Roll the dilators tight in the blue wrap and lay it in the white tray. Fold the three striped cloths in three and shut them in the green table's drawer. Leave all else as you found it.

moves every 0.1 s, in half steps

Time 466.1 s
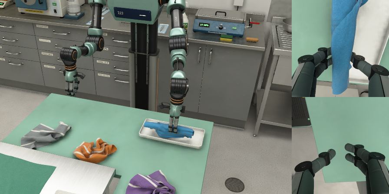C533 R401738613500600500471500404018t500482646i512517646m488517646e423695689 L538741539498600492529508595023t500524646i512485648m488485647e544668623

L496492506
hold
hold
hold
L499486503
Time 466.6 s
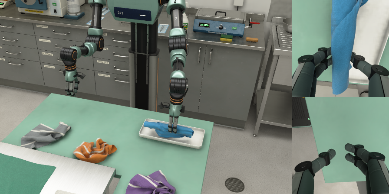C533 R401738613500600500471500404018t500482646i512517646m488517646e423695689 L537741539498600493529508595023t500524646i512485648m488485647e544668623

L499480503504500501500
L501478504506500500500
L501478504506502498500
L500480506506502498500
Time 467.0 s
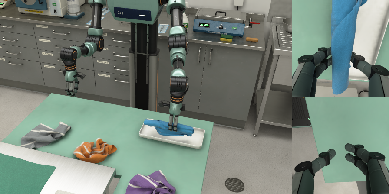C533 R401738613500600500471500404018t500482646i512517646m488517646e423695689 L538737539499600496530504595023t500524646i512485648m488485647e543665621

L497480505504500499500
L499484504
L500490506
hold
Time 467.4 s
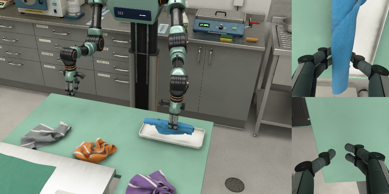C533 R401738613500600500471500404018t500482646i512517646m488517646e423695689 L538736539499600498529502596023t500524646i512485648m488485647e543664620

hold
L499494504500500500500
hold
B501500500
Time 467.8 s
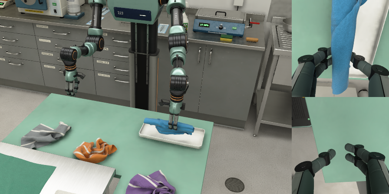C533 R401738613500600500471500404018t500482646i512517646m488517646e423695689 L538736539499600498529502596023t500524646i512485648m488485647e543663620

B503500500
B506500500
B507500500
B508500500
